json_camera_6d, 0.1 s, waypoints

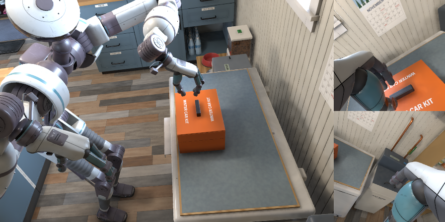R -219 157 748, 13 72 69, 97 4 -23, 119, tips 21 -14 152, 30 130 154, 6 130 155. L 95 -83 1183, 18 72 68, -98 15 10, 30, tips 21 -32 153, 34 -83 155, 9 -83 155. Base. Camera 1018, -13 -71 -69
{"right": {"position": [-0.219, 0.157, 0.748], "rotation": [0.188, -0.698, 0.691, 0.974, 0.039, -0.225], "gripper": 0.119, "thumb": [0.021, -0.014, 0.152], "index": [0.030, 0.130, 0.154], "middle": [0.006, 0.130, 0.155]}, "left": {"position": [0.095, -0.083, 1.183], "rotation": [0.033, 0.681, -0.731, -0.984, 0.152, 0.098], "gripper": 0.030, "thumb": [0.021, -0.032, 0.153], "index": [0.034, -0.083, 0.155], "middle": [0.009, -0.083, 0.155]}, "base": [0.000, 0.000, 0.000]}

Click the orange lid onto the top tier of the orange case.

{"right": {"position": [-0.219, 0.157, 0.748], "rotation": [0.188, -0.703, 0.686, 0.974, 0.041, -0.224], "gripper": 0.119, "thumb": [0.021, -0.014, 0.152], "index": [0.030, 0.130, 0.154], "middle": [0.006, 0.130, 0.155]}, "left": {"position": [0.038, -0.094, 1.182], "rotation": [0.031, 0.677, -0.736, -0.982, 0.157, 0.103], "gripper": 0.056, "thumb": [0.021, -0.018, 0.153], "index": [0.034, -0.097, 0.155], "middle": [0.009, -0.098, 0.155]}, "base": [0.000, 0.000, -0.001]}
